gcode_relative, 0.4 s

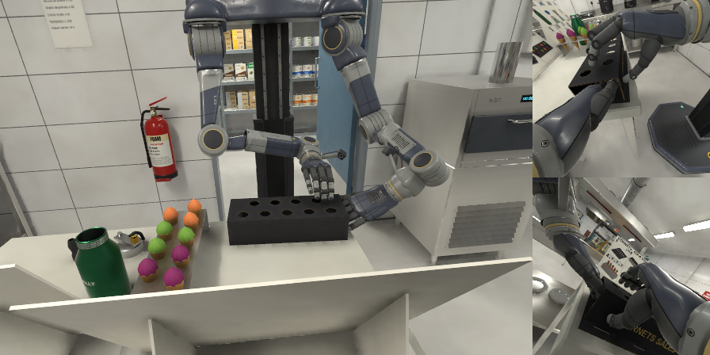R 409 90 71, 71 -3 -71, 71 -3 71, 65, tips 15 5 124, 21 84 125, 4 84 125, -13 85 121, -27 87 109. L 398 168 -2, -43 -17 -89, -25 97 -6, 26, tips 52 -106 73, 26 -141 100, 5 -154 102, -17 -144 98, -40 -122 86. Base. Camera 1067 -94 434, -91 4 -40, 7 100 -4

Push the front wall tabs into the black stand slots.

T1 G91 G1 X-0.9 Y0.4 Z-13.9 A0.3 B2.3 C0.4 S43.1
T1 M100 (thumb) 0.1 2.8 0.1
T2 G91 G1 X-0.3 Y0.0 Z-4.0 A0.0 B0.0 C0.0 S32.5
T2 M100 (thumb) 2.3 1.6 1.6
T2 M100 (ring) -1.0 -0.9 -0.8
